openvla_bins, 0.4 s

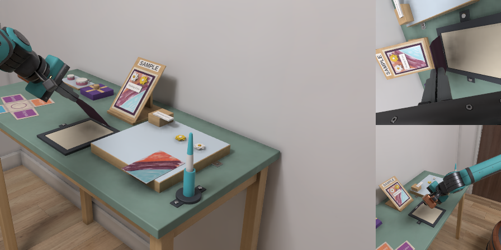R -320 -80 1106, 45 43 78, -50 85 -18, 1. Camera 514, 4 -90 -43

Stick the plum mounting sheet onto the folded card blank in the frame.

126 128 131 128 128 128 0
